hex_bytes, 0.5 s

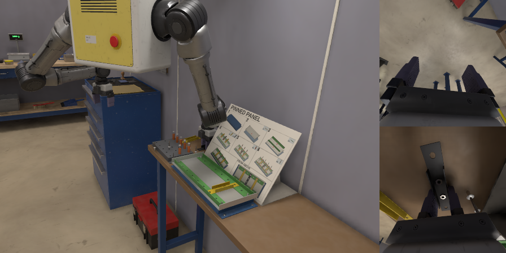R 109 613 1344, 0 100 0, 54 0 -84, 25. L -445 415 1427, 0 100 0, 86 0 -52, 94. Base. Camera 625, 1 35 94, 100 -3 0

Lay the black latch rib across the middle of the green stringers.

7A68275A4800800800D70800800800800800800000800800800
